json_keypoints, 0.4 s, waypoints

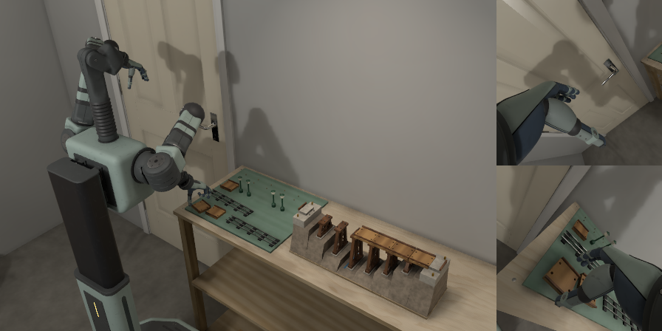R 377 -48 905, 0 0 -100, 96 -26 0, 72, tips 13 -3 105, 20 81 106, 5 82 105, -8 34 55. L 483 330 1308, 0 0 -100, -100 0 0, 81, tips 13 10 103, 18 -89 104, 3 -89 105, -11 -90 102. Base. Camera -821 -1271 2092, 67 53 -52, 59 -80 -6
{"right": {"points": [376.2, -48.1, 1025.3, 332.3, -35.9, 905.1, 421.2, -60.1, 905.6], "thumb": [13.1, -3.1, 104.6], "index": [19.8, 81.4, 105.6], "middle": [5.3, 81.6, 105.5], "ring": [-8.3, 33.7, 55.5]}, "left": {"points": [482.9, 330.5, 1427.9, 432.5, 330.2, 1308.0, 533.1, 330.1, 1307.9], "thumb": [12.6, 10.3, 103.3], "index": [17.8, -89.0, 104.3], "middle": [3.3, -89.5, 105.3], "ring": [-10.6, -90.1, 102.1]}, "base": [0.0, 0.0, 0.000]}

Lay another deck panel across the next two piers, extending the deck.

{"right": {"points": [375.7, -51.0, 1025.8, 331.8, -38.4, 905.6, 421.0, -62.7, 906.0], "thumb": [13.2, -3.7, 104.5], "middle": [5.3, 82.5, 105.4], "ring": [-8.3, 33.6, 55.6]}, "left": {"points": [482.3, 326.9, 1429.1, 431.9, 326.8, 1309.1, 532.5, 326.8, 1309.0]}, "base": [-0.2, -1.1, 0.000]}
